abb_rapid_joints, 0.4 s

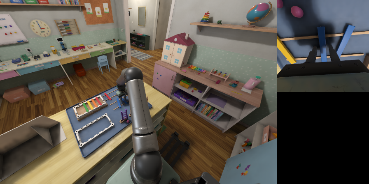R joints 32 52 14 82 -15 47 -13, 596 -242 29, 0 0 -100, 2 100 0, 37. Torso joints 564. Base. Camera -6 94 733, 55 -50 -67, -67 -74 0
MoveAbsJ [32.4,52.0,13.7,82.5,-14.5,47.2,-12.9], vmax, fine, tool0;
g_MoveTo 37.2;
Set_torso [564.1];
Set_base [0.0,0.0,0.0];

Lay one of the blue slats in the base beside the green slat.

MoveAbsJ [32.2,52.1,13.5,82.7,-14.4,46.8,-12.4], vmax, fine, tool0;
g_MoveTo 0.2;
Set_base [0.0,0.1,0.0];
